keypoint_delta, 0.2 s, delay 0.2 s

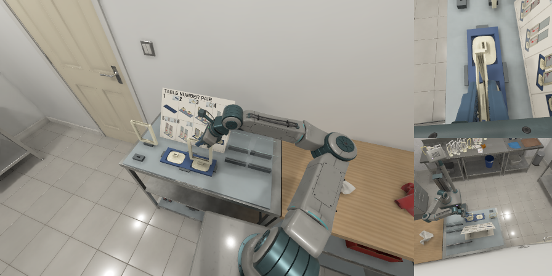R -36 534 441, -56 81 16, 30 2 95, 12. Base. Camera 747, 0 75 66, 100 0 0

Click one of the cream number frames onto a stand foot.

R500515500503501510496500488 B500500500
